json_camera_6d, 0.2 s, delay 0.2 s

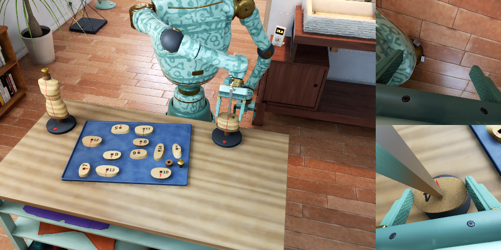R 168 -37 1430, -18 98 3, -96 -18 22, 85. L 356 -51 2218, 0 76 65, 98 14 -16, 110. Base. Camera 1862, 0 -76 -65
{"right": {"position": [0.168, -0.037, 1.430], "rotation": [-0.223, -0.010, -0.975, -0.958, -0.183, 0.221], "gripper": 0.085}, "left": {"position": [0.356, -0.051, 2.218], "rotation": [0.211, -0.636, 0.742, 0.977, 0.139, -0.159], "gripper": 0.110}, "base": [0.000, 0.000, 0.000]}

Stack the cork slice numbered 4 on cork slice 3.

{"right": {"position": [0.168, -0.035, 1.432], "rotation": [-0.222, -0.012, -0.975, -0.958, -0.185, 0.221], "gripper": 0.097}, "left": {"position": [0.355, -0.051, 2.218], "rotation": [0.211, -0.636, 0.742, 0.978, 0.139, -0.159], "gripper": 0.110}, "base": [0.000, 0.000, 0.000]}
